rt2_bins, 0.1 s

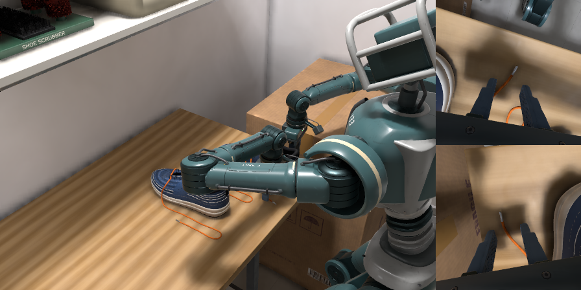R 407 -133 28, -1 -1 -100, -28 96 -1, 36. L 336 91 30, 1 1 -100, -20 98 1, 36. Base. Camera -278 889 919, 59 -56 -57, -70 -71 -3

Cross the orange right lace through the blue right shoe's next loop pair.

0 128 128 128 128 128 128 172 128 128 128 128 128 127 172 128 128 128
